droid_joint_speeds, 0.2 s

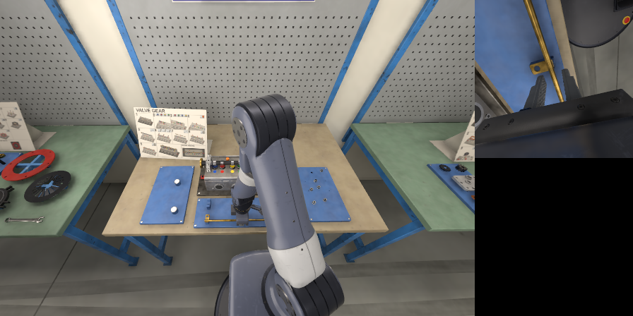R joints -27 45 120 1 15 -65, 322 136 31, -1 0 -100, -100 -2 1, 30. Torso joints 588. Base. Head 0 48. Camera 20 154 778, 67 0 -74, 0 -100 0

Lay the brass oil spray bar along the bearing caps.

[0.00, 0.02, 0.00, -0.01, 0.00, 0.01, 1.00, 0.000, 0.000, 0.000, 0.00, 0.00, 0.00]
